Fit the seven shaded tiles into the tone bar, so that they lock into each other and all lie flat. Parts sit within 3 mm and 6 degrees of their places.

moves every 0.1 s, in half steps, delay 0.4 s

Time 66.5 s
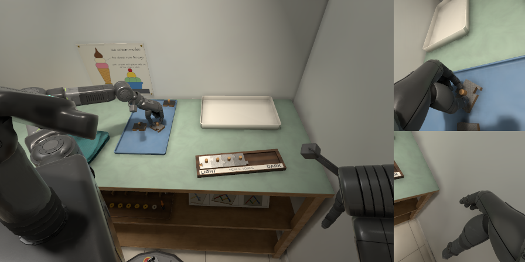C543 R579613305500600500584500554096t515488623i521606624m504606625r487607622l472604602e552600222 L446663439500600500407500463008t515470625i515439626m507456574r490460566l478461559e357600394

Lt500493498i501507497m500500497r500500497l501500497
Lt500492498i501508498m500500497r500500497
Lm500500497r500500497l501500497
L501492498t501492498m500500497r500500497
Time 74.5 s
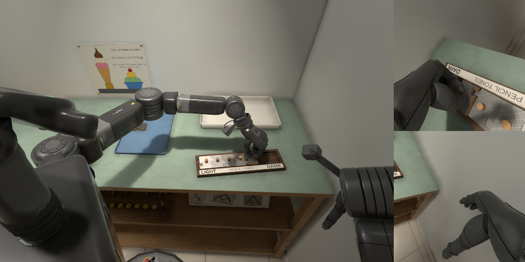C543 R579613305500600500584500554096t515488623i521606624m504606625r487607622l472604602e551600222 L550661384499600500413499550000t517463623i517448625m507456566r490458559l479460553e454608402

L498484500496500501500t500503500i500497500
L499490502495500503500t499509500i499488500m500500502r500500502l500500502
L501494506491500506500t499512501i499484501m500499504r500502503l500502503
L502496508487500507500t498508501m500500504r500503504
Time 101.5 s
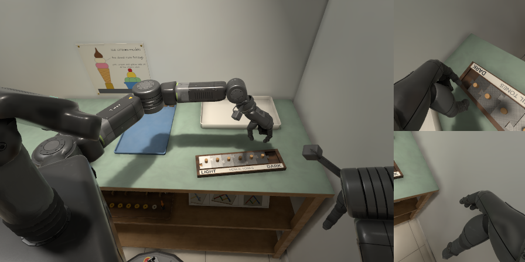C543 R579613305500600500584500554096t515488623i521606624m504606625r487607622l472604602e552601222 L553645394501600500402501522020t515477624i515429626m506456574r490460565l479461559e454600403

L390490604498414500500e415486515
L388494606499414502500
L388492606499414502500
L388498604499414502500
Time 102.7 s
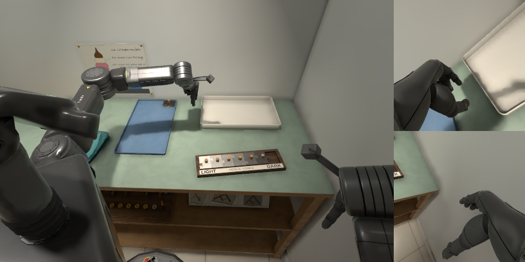C543 R579613305500600500584500554096t515488623i521606624m504606625r487607622l472604602e552601222 L489642456501600501491501400020t515477624i515429626m506456574r490460565l479461559e409593414

L415546579500434500500
L435546560500450500500
L455540542500464500500
L475526523500478502500
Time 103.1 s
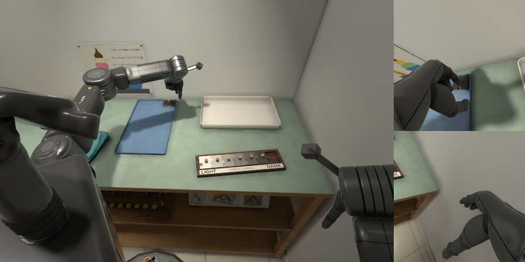C543 R579613305500600500584500554096t515488623i521606624m504606625r487607622l472604602e552601222 L468646476500600500546500411020t515477624i515429626m506456574r490460565l479461559e409594415

L488514509
L496502501502496500500
hold
hold
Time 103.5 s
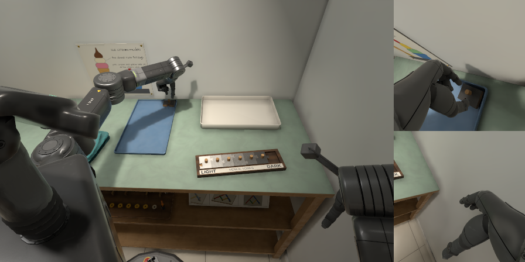C543 R579613305500600500584500554096t515488623i521606624m504606625r487607622l472604602e552601222 L456655488501600499572499430020t515477624i515429626m506456574r490460565l479461559e416598415

hold
hold
hold
L501496496
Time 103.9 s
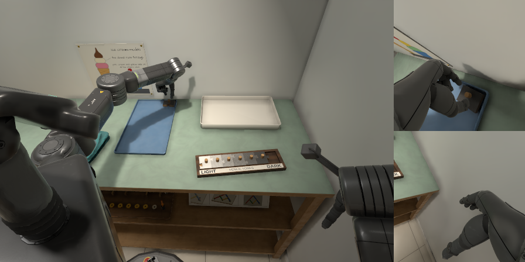C543 R579613305500600500584500554096t515488623i521606624m504606625r487607622l472604602e552601222 L455656489501600500574500433020t515477624i515429626m506456574r490460565l479461559e418600414

L503496495
hold
L501496496
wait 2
L497506495t500498501i500504500
L496518493t500496501i500506500
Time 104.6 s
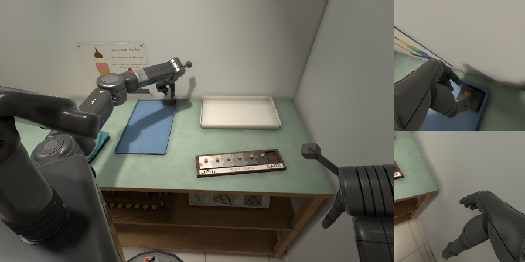C543 R579613305500600500584500554096t515488623i521606624m504606625r487607622l472604602e552601222 L456656489500600500574500432020t515477624i515429626m506456574r490460565l479461559e419600414

L496528493t500495500i500506500
L499526494t500493500i500506500
L499520496t500494500i500506500
L499512496t500495500i500507500
Lt500494500i501507500
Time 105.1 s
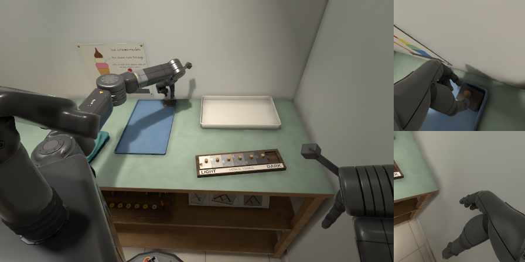C543 R579613305500600500584500554096t515488623i521606624m504606625r487607622l472604602e552601222 L455658488500600500574500432017t515476625i515432626m506456574r490460565l479461559e418600414

Lt500494500i501507500
Lt500498499i500503499
Lt500495498i501507497m500500499l500500499
Lt501492497i502508497m500500497r500500497l501500497
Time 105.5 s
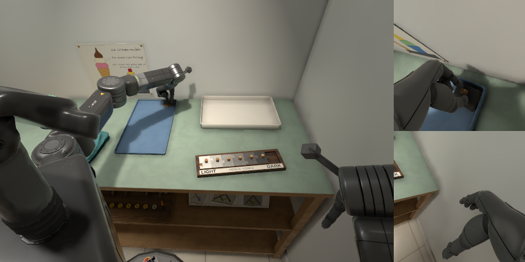C543 R579613305500600500584500554096t515488623i521606624m504606625r487607622l472604602e552601222 L455663488500600500574500432006t515469625i515439626m506456574r490460565l479461559e418602414

hold
Li501507498m500500497r500500497l501500497
Lm500500497r500500497l500500498
L499492496m500500497l500500498
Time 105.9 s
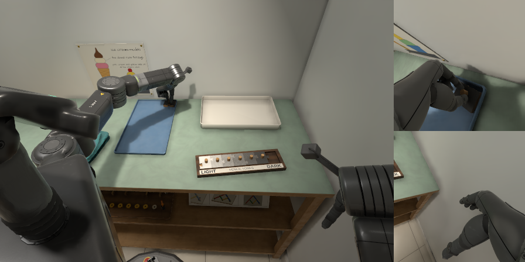C543 R579613305500600500584500554096t515488623i521606624m504606625r487607622l472604602e552601222 L455663487500600500574500432003t515467625i516443626m506456574r490460565l479461559e418603414

L500486498
L500478498m500500497r499499498l500499498
L500476498
L499480496
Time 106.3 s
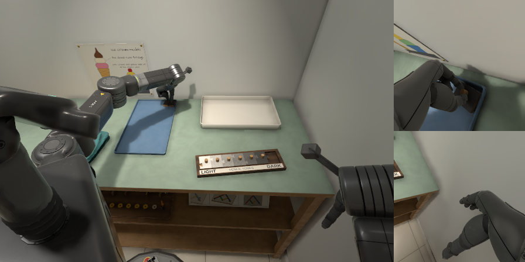C543 R579613305500600500584500554096t515488623i521606624m504606625r487607622l472604602e552601222 L455663487500600500574500432002t515466624i516443626m506456570r491460562l479461556e418603414

hold
hold
hold
L501480498
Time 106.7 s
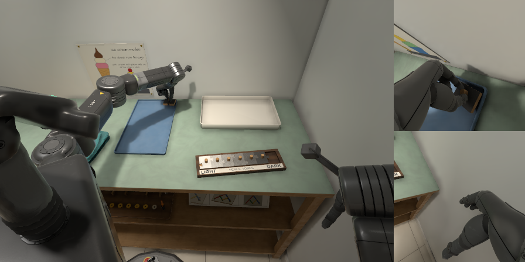C543 R579613305500600500584500554096t515488623i521606624m504606625r487607622l472604602e552601222 L455660488500600500574500432002t515466624i516443626m506456567r490459559l479460553e417601414

L505460495500502502500e502482500
L516436484500506502500e500468500
L533426467500512502500
L560434444500520500500
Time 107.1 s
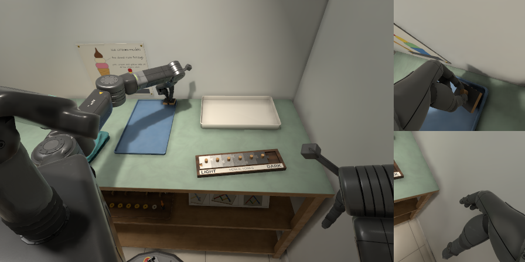C543 R579613305500600500584500554096t515488623i521606624m504606625r487607622l472604602e552601222 L455659487500600500574500432002t515466624i516443626m506456566r490459559l478460553e417601414

L584454425500528502500
L603472410500534502500
L610480404500536502500e534488498
L613486401500536502500e542486494
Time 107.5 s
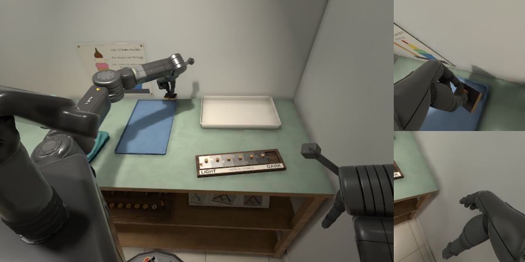C543 R579613305500600500584500554096t515488623i521606624m504606625r487607622l472604602e552600222 L460648484499600500570501429002t515466624i516443626m506456566r490459559l478460553e416596414

L612488402500536502500e549488492
L610490402500536502500e557494490
L612490402500538502500e563496486
L612492402502538501500e572492482
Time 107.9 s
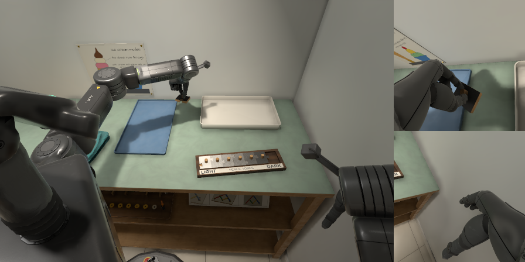C543 R579613305500600500584500554096t515488623i521606624m504606625r487607622l472604602e552600222 L479643467498600501552502415002t515466624i516443626m506456566r490459559l478460553e419594414

L612494402502536501500e577494477
L610496402502536500500e574494473
L610498402500536500500
L608500405500536500500
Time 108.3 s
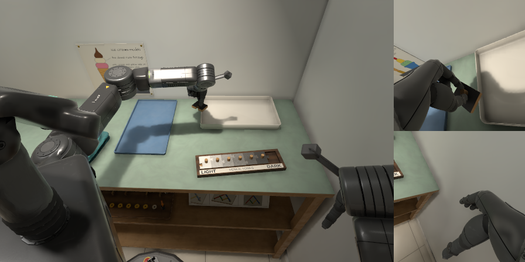C543 R579613305500600500584500554096t515488623i521606624m504606625r487607622l472604602e552601222 L501641448497600503530503405002t515466624i516443626m506456566r490459559l478460553e430592412

L610502402502538501500
L610504402502538501500e584500448
L610506402502538500500e584498442
L610506404502536500500
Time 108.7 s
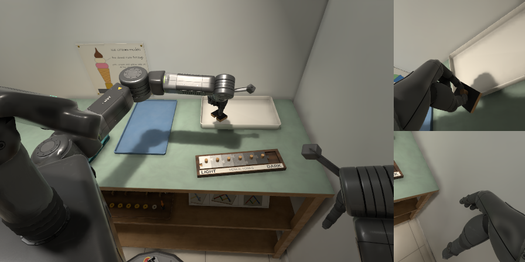C543 R579613305500600500584500554096t515488623i521606624m504606625r487607622l472604602e552600222 L523641430497600505506505400002t515466624i516443626m506456566r490459559l478460553e444591407

L608510405502536500500
L601510411503534497500
L591514419503532497500
L574522434501526498500
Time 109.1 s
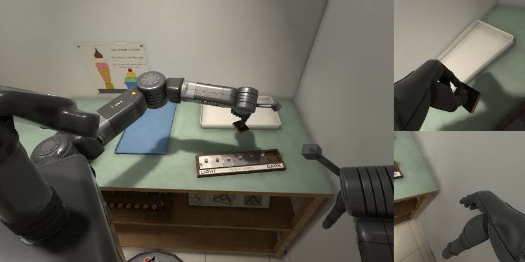C543 R579613305500600500584500554096t515488623i521606624m504606625r487607622l472604602e551600222 L545642411497600506480506402002t515466624i516443626m506456566r490459559l478460553e460591398

L557530449502520500500
L539540466501514498500e529522460
L522544480500508498500
L508540492500504498500
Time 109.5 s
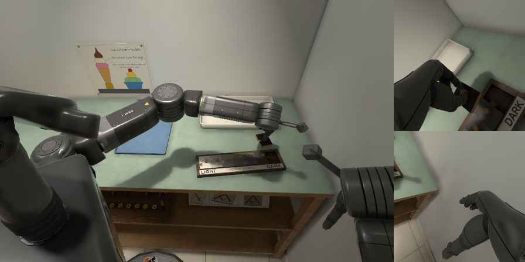C543 R579613305500600500584500554096t515488623i521606624m504606625r487607622l472604602e551600222 L565645394499600509459508409002t515466624i516443626m506456566r490459559l478460553e475594384

L501530498
L498518500
L496510501
hold
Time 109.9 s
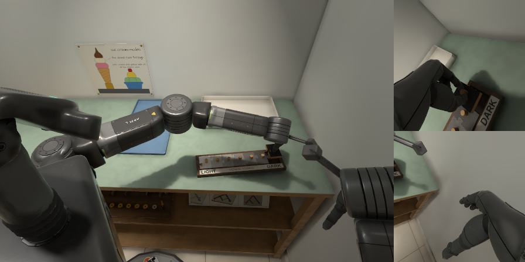C543 R579613305500600500584500554096t515488623i521606624m504606625r487607622l472604602e552601222 L572653388500600509452508413002t515466624i516443626m506456566r490459559l478460553e481598375

hold
Lt502493498i501508497m500500499r500499499l500499500
hold
hold
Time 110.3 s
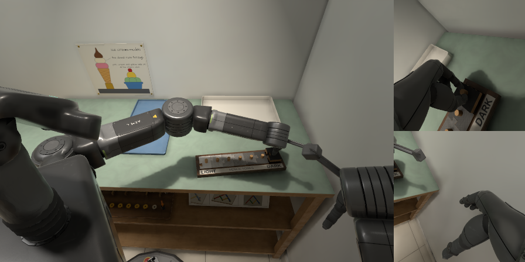C543 R579613305500600500584500554096t515488623i521606624m504606625r487607622l472604602e552600222 L573657387500600509451508413002t515466624i516443626m506456566r490459559l478460553e482601374

hold
hold
L495498503
L493498504
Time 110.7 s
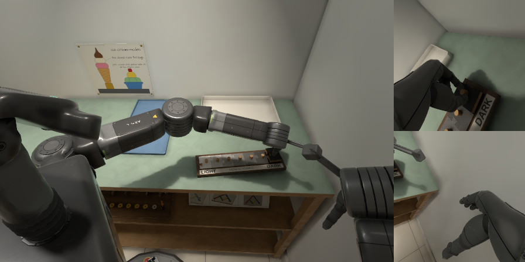C543 R579613305500600500584500554096t515488623i521606624m504606625r487607622l472604602e552600222 L573657387500600509451508413002t516466624i516443625m506456566r490458558l478459553e482601375

hold
hold
hold
L498498499499504502500
L500498498497506503500
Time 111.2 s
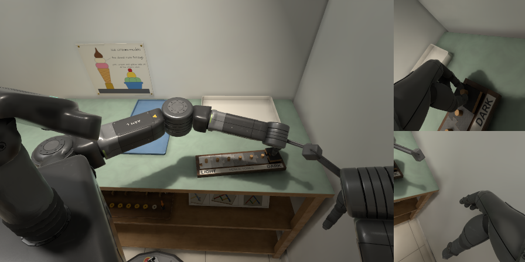C543 R579613305500600500584500554096t515488623i521606624m504606625r487607622l472604602e552600222 L572657388500600509451508413002t516466624i516443625m506456566r490458558l478459553e481601375

L500500498497508503500
L498500499497506503500
L496500499
hold
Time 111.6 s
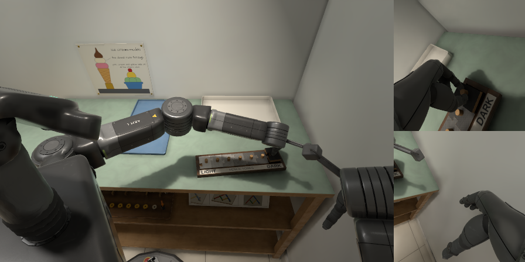C543 R579613305500600500584500554096t515488623i521606624m504606625r487607622l472604602e552600222 L572657388500600509450507414002t516466624i516443625m506456566r490458558l478459553e481601375

hold
L498500500500502500500
L498502500
L498504500
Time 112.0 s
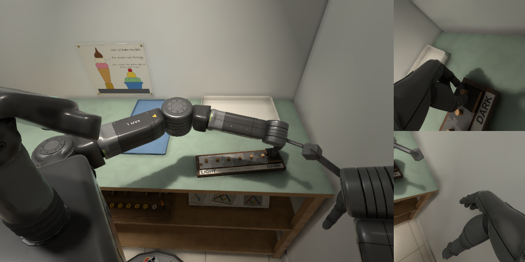C543 R579613305500600500584500554096t515488623i521606624m504606625r487607622l472604602e552600222 L572658387498600507447505415002t516466624i516443625m506456566r490458558l478459553e481601375

L498504499
L496504501
L496502501
L496502501
Lt500492498i501507498
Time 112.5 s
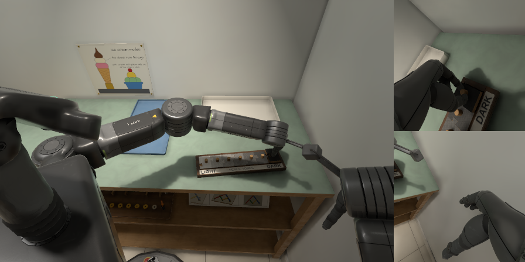C543 R579613305500600500584500554096t515488623i521606624m504606625r487607622l472604602e552600222 L572659387498600507446505416002t516466624i516443625m506456566r490458558l478459553e481602375

L498502499
L498502499498500500500
L498502499496500501500
L496504501494500500500
